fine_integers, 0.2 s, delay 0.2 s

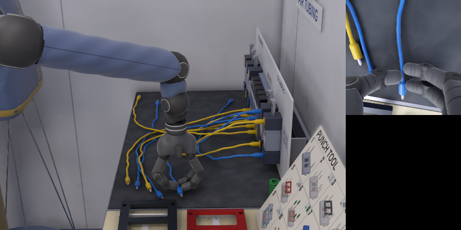R 713 -481 18, 1 -4 -100, 99 17 1, 3, tips 0 -14 160, 15 9 161, -15 15 161. Base. Camera 774 -1792 821, -5 91 -40, 100 4 -3
71307,-48146,1760,19989,23786,-339,320,0,-1375,15989,1517,886,16119,-1517,1505,16102,0,0,0

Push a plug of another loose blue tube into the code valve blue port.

71365,-48138,4244,19991,23793,-346,0,0,-715,15551,1517,563,15864,-1517,1037,15879,1,-1,-2
